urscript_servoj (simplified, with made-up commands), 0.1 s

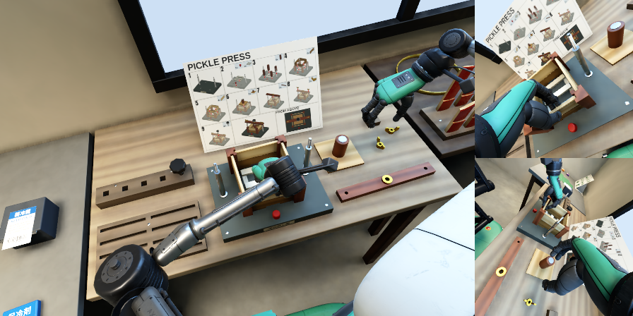R joints 105 59 -109 81 133 -68 -73, 514 -268 187, -1 0 -100, 12 99 0, 53, tips 15 13 125, 24 81 126, 6 81 126, -10 40 66, -22 39 60. L joints 63 38 -74 119 35 -90 74, 439 54 113, -7 2 -100, -100 0 7, 7, tips 15 -34 124, 24 -56 126, 7 -56 126, -10 -42 56, -22 -41 51. Torso joints 305. Base. Camera 70 182 796, 59 -6 -81, -24 -97 -10
right: servoj([1.8296, 1.0319, -1.8979, 1.4061, 2.3170, -1.1817, -1.2663])
right: rq_move(114)
right: set_thumb([0.015, 0.013, 0.125])
right: set_index([0.024, 0.081, 0.126])
right: set_middle([0.006, 0.081, 0.126])
right: set_ring([-0.010, 0.040, 0.066])
right: set_little([-0.022, 0.039, 0.060])
left: servoj([1.0976, 0.6550, -1.2935, 2.0805, 0.6064, -1.5790, 1.2870])
left: rq_move(237)
left: set_thumb([0.015, -0.034, 0.124])
left: set_index([0.024, -0.056, 0.126])
left: set_middle([0.007, -0.056, 0.126])
left: set_ring([-0.010, -0.042, 0.056])
left: set_little([-0.022, -0.041, 0.051])
set_torso([0.305])
set_base([0.000, 0.000, 0.0000])

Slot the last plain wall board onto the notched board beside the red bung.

right: servoj([1.8223, 0.9537, -1.9684, 1.4415, 2.2636, -0.9243, -1.0016])
right: rq_move(112)
right: set_thumb([0.015, 0.012, 0.125])
right: set_little([-0.021, 0.039, 0.060])
left: servoj([1.1198, 0.6565, -1.2709, 2.0957, 0.6394, -1.6053, 1.2761])
left: rq_move(226)
left: set_thumb([0.015, -0.032, 0.124])
left: set_index([0.024, -0.059, 0.125])
left: set_middle([0.007, -0.058, 0.126])
left: set_little([-0.021, -0.040, 0.052])
set_base([0.000, 0.000, 0.0001])
